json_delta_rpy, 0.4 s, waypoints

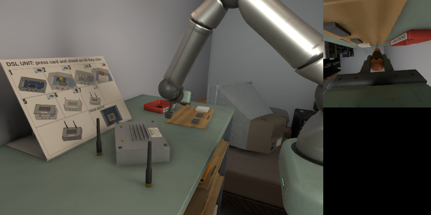R 534 -258 83, 6 -91 -41, 100 7 0, 31. Base. Camera 228 651 322, 39 -88 -28, -91 -42 4

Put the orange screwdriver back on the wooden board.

{"arm": {"position": {"x": -0.8, "y": 12.7, "z": -52.5}, "rotation": {"roll": 0.0, "pitch": -0.3, "yaw": -0.1}, "grip": 0.26}}
